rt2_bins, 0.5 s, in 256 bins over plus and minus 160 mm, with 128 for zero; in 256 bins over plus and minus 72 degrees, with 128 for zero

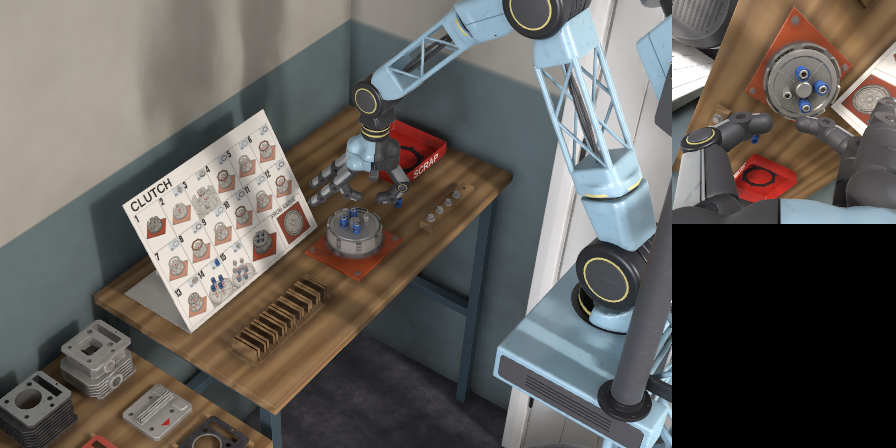R 644 -9 115, 3 2 -100, 82 57 4, 27, tips 0 -26 158, 30 120 161, 0 24 160, -30 122 159. Base. Camera -359 1367 1486, 48 -60 -65, -78 -63 1

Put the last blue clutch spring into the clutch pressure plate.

0 141 44 94 128 127 85 210 128 128 128 128 129 128 128 128 128 128 129 127 128 128 128
